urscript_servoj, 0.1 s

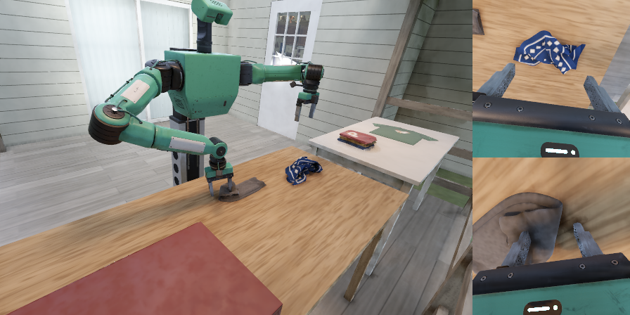R joints 73 47 -107 121 -119 64 -76, 435 -162 818, 6 13 -99, -39 -91 -14, 69. L joints 98 66 -90 122 -83 95 -124, 474 311 1092, 0 -1 -100, 0 100 -1, 110. Torso joints 682. Base. Camera 1084 -690 1391, -66 61 -44, 65 75 7
servoj([1.2740, 0.8157, -1.8761, 2.1047, -2.0719, 1.1084, -1.3213]) # right
rq_move(95) # right
servoj([1.7164, 1.1467, -1.5703, 2.1238, -1.4449, 1.6496, -2.1601]) # left
rq_move(0) # left
set_torso([0.682])
set_base([0.000, 0.000, 0.0000])

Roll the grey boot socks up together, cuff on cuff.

servoj([1.2680, 0.8163, -1.8775, 2.0952, -2.0671, 1.0964, -1.3308]) # right
rq_move(135) # right
servoj([1.7168, 1.1444, -1.5702, 2.1206, -1.4438, 1.6508, -2.1610]) # left
set_base([0.000, 0.000, -0.0002])
